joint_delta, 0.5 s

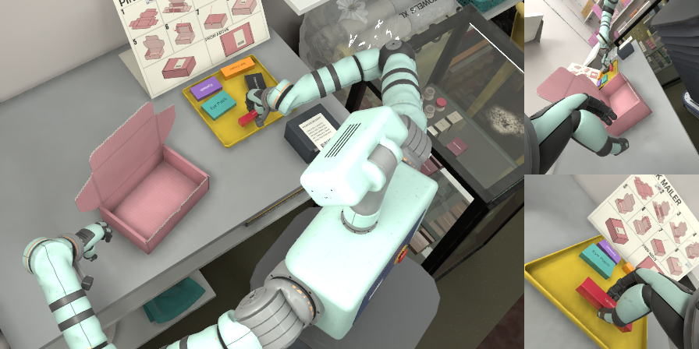R joints 44 71 -63 117 53 -81 110, 460 -299 889, 0 0 -100, 95 -30 0, 15, tips 12 24 104, 17 51 106, 3 52 105. L joints 34 58 -14 95 130 -101 -22, 462 281 1012, 2 -9 -100, -18 98 -9, 34, tips 13 -16 104, 18 -63 105, 4 -63 105. Torso joints 301. Base. Camera -76 549 2340, 24 -42 -87, -80 -60 7

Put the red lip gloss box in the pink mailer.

R624352501522628296559485t502519493i500486495m500495498 L500500500501500500500501t500500500i500499500m499500500 B500500500
